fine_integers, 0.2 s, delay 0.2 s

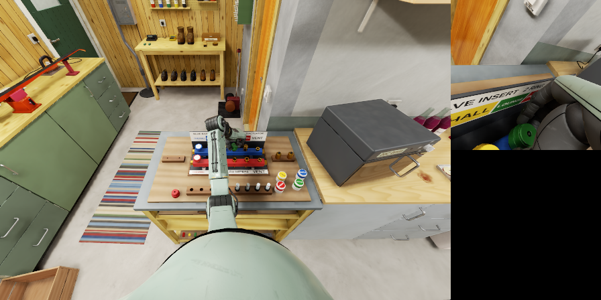R 738 37 990, 0 0 -100, 66 -75 0, 32, tips 19 30 148, 31 81 150, 8 81 150, -13 52 67. Base. Head 7 49. Camera 108 9 1680, 65 8 -75, 12 -99 0
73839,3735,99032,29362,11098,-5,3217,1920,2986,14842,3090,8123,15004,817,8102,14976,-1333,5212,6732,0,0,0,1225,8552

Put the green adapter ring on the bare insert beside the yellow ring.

73828,3777,99724,29371,11106,-13,3904,1916,2531,14852,3107,8587,15020,812,8555,14995,-1332,5221,6734,0,0,3,1208,8554
